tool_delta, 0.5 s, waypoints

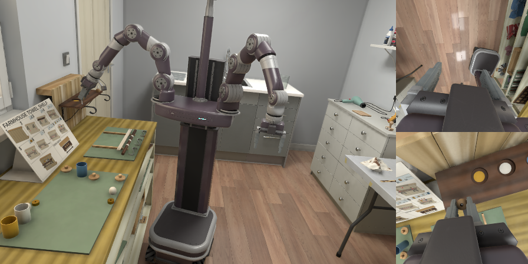R -630 480 1610, -50 86 6, 12 0 99, 23. L 358 486 1133, 0 100 0, -97 0 25, 94. Base. Camera 739, 4 37 93, 99 -10 0

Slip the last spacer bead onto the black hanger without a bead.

R494500511501500501477 L501500500 B500500500
